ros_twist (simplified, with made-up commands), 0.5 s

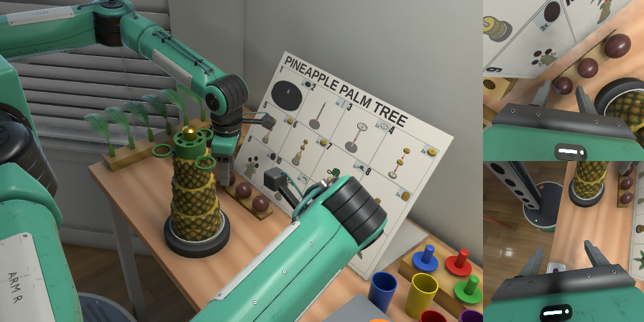R 325 -513 164, -14 51 -85, 97 26 0, 83. L 521 -181 42, -1 0 -100, -78 -63 0, 52. Camera -1 -835 727, 52 60 -61, 76 -65 0

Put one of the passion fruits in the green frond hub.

right_twist: {linear: {x: 0.000, y: 0.000, z: 0.000}, angular: {x: 0.00, y: 0.00, z: 0.00}}
right_gripper: {position: 0.083}
left_twist: {linear: {x: 0.000, y: 0.000, z: -0.022}, angular: {x: 0.00, y: -0.01, z: 0.00}}
left_gripper: {position: 0.052}
